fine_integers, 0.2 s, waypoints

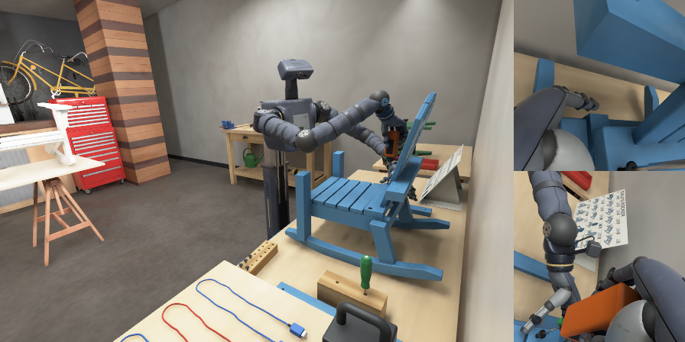R 568 52 410, 9 4 -100, 7 100 4, 37, tips 15 21 124, 22 71 125, 4 74 125, -13 64 121, -27 68 109. L 597 66 212, 4 -91 -40, -91 -19 35, 96, tips 15 11 123, 21 -106 124, 4 -123 122, -17 -140 103, -37 -120 88. Base. Camera 1036 -1052 664, -75 59 -30, 63 77 -7
56776,5231,41036,1077,30488,622,3682,1511,2051,12408,2159,7086,12520,431,7380,12493,-1350,6422,12066,-2748,6799,10926,59697,6639,21159,17496,-11096,7721,9600,1500,1123,12312,2114,-10560,12426,385,-12307,12216,-1653,-13990,10288,-3665,-12040,8785,0,0,0

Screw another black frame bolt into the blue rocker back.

56852,5266,40611,1077,30526,626,2223,1717,5551,11212,2018,5363,12017,365,5923,12030,-1279,6224,12017,-2740,6786,10924,59814,6663,20461,17483,-11094,7701,9600,1532,1079,12335,2105,-10528,12403,392,-12367,12228,-1638,-13957,10289,-3674,-12041,8782,17,0,-4
